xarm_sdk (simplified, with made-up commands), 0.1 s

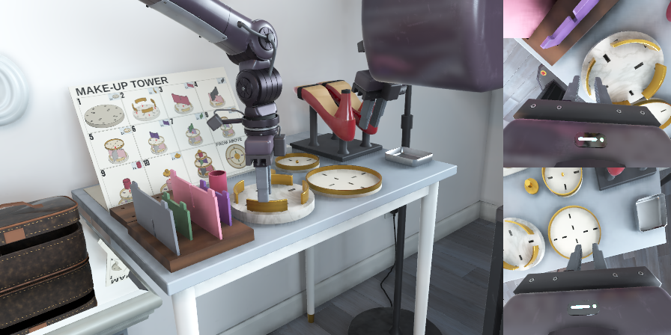R 386 -157 152, 34 -3 -94, -9 -100 0, 20. L 364 143 65, 0 -1 -100, 77 -64 1, 28. Base. Camera -330 567 389, 82 -47 -32, -51 -86 -6
right.set_servo_cartesian([386.4, -156.6, 152.1, 180.0, -19.8, -4.9])
right.set_gripper_position(153)
left.set_servo_cartesian([364.2, 143.0, 65.2, 179.7, 0.1, 49.9])
left.set_gripper_position(219)
base.move(0.0, 0.0, 0.0)

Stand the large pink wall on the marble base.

right.set_servo_cartesian([386.2, -156.7, 152.2, 180.0, -19.8, -4.9])
left.set_servo_cartesian([371.4, 170.4, 107.2, 179.8, -3.4, 41.3])
base.move(0.0, -0.1, 0.0)
